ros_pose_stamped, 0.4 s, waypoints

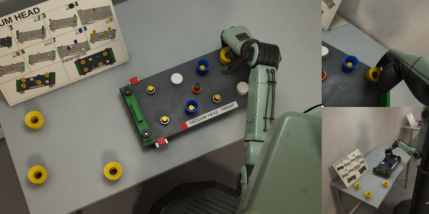R 521 218 932, 0 0 -100, 76 65 0, 27, tips 19 24 148, 20 86 150, 8 54 76, -13 52 68. Base. Camera -149 164 2245, 30 13 -94, 41 -91 1
pose: {position: {x: 0.5212, y: 0.2178, z: 0.9323}, orientation: {x: 0.418, y: 0.909, z: 0.001, w: 0.002}}
gripper: {position: 0.0273}
thumb: {thumb_x: 0.0193, thumb_y: 0.0237, thumb_z: 0.1484}
index: {index_x: 0.0200, index_y: 0.0860, index_z: 0.1497}
middle: {middle_x: 0.0083, middle_y: 0.0541, middle_z: 0.0757}
ring: {ring_x: -0.0134, ring_y: 0.0521, ring_z: 0.0676}
base: {forward: 0.0000, left: 0.0000, turn_left: 0.000}

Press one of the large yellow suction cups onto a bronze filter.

pose: {position: {x: 0.5208, y: 0.2178, z: 0.9172}, orientation: {x: 0.418, y: 0.908, z: 0.000, w: 0.001}}
gripper: {position: 0.0120}
thumb: {thumb_x: 0.0222, thumb_y: 0.0522, thumb_z: 0.1415}
index: {index_x: 0.0237, index_y: 0.0602, index_z: 0.1430}
middle: {middle_x: 0.0083, middle_y: 0.0533, middle_z: 0.0762}
ring: {ring_x: -0.0134, ring_y: 0.0522, ring_z: 0.0676}
